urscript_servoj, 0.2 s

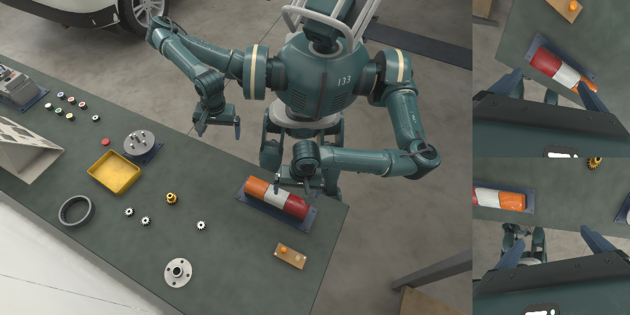R joints 6 116 19 131 -55 91 -136, 281 -309 268, 0 0 -100, 0 -100 0, 110. L joints 90 5 -79 89 -90 101 -96, 414 -53 177, 0 0 -100, 0 -100 0, 110. Torso joints 407. Base. Camera 810 -135 975, -53 -13 -84, -14 99 -6
servoj([0.1023, 2.0160, 0.3300, 2.2895, -0.9546, 1.5802, -2.3677]) # right
rq_move(0) # right
servoj([1.5760, 0.0920, -1.3737, 1.5489, -1.5691, 1.7695, -1.6828]) # left
rq_move(0) # left
set_torso([0.407])
set_base([0.000, 0.000, 0.0000])

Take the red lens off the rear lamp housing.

servoj([0.1065, 2.0162, 0.3310, 2.2932, -0.9526, 1.5816, -2.3643]) # right
servoj([1.5765, 0.0952, -1.3725, 1.5566, -1.5690, 1.7691, -1.6784]) # left
set_base([0.031, -0.017, -0.0358])
